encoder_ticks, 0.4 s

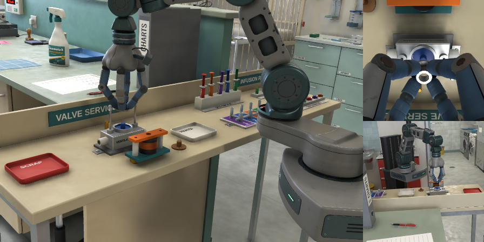R joints 48 -42 23 86 0 71 -7, 583 -173 127, -1 0 -100, 100 1 -1, 20, tips 0 -19 157, 19 0 157, 0 20 157, -20 0 157. Torso joints 588. Base. Camera 437 852 439, -1 -94 -33, -100 -1 6
2598,1576,2306,3030,2046,2859,1968,20,0,-19,157,19,0,157,0,20,157,-20,0,157,588,0,0,2048

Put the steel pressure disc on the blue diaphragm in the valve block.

2606,1564,2323,3066,2051,2804,1967,5,0,-12,154,7,0,151,0,9,152,-9,0,152,588,0,0,2048
